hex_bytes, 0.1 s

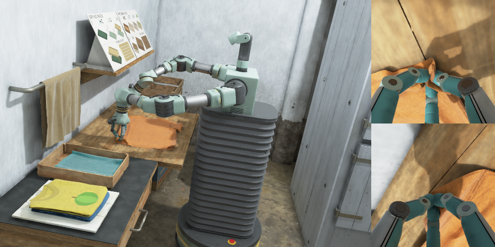R -312 702 2051, -55 83 2, 83 55 -1, 0, tips 0 -5 147, 5 4 148, -10 6 147. L -276 767 1731, -5 100 1, -100 -5 -2, 3, tips 0 5 147, 10 -7 146, -8 -7 147. Base. Camera 1593, 4 35 94, 99 -11 0

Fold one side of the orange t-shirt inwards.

80082A7947DA8007E1BBA8008008008008008008008008007FA7EB7F07EB7ED7FFC3F800800800800800800800800800800800800
